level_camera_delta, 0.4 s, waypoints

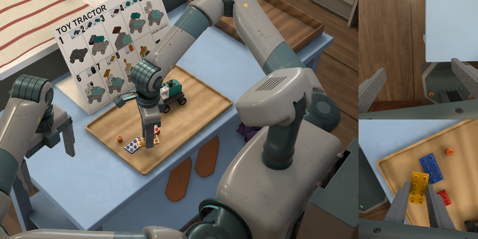R -53 1302 1102, 0 100 0, -26 0 97, 31. L -281 1111 840, 0 100 0, 61 0 79, 128. Camera 1358, 2 74 67, 100 -3 0

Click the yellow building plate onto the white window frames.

R512458581500554499471 L500500500500500500500
